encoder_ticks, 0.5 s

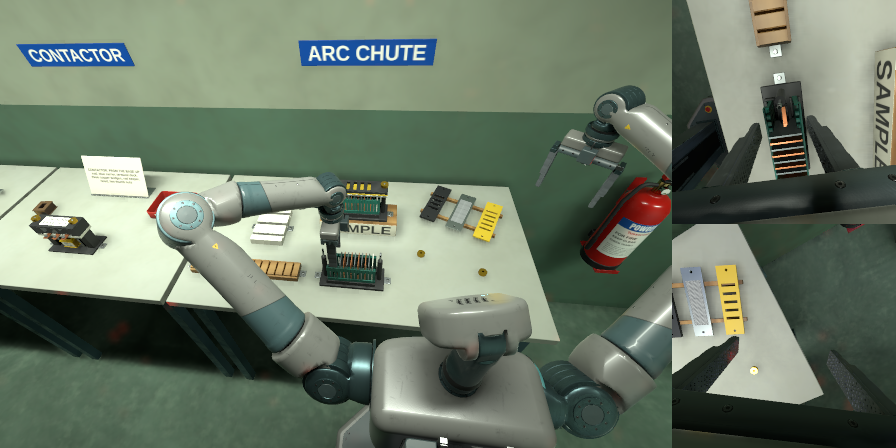R joints 135 43 -112 79 -61 106 -111, 602 -361 277, 0 0 -100, -58 -81 0, 128. L joints -26 133 40 126 125 -73 -35, 440 284 127, 0 1 -100, 100 0 0, 66. Torso joints 567. Base. Camera -168 156 923, 67 13 -73, 13 -99 -6
3581,2541,778,2942,1352,3257,783,128,1755,3565,2500,3484,3467,1219,1651,66,567,0,0,2048

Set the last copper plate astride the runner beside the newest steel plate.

3581,2540,778,2940,1352,3258,783,128,1837,3392,2420,3409,3396,1062,1492,66,566,0,0,2048
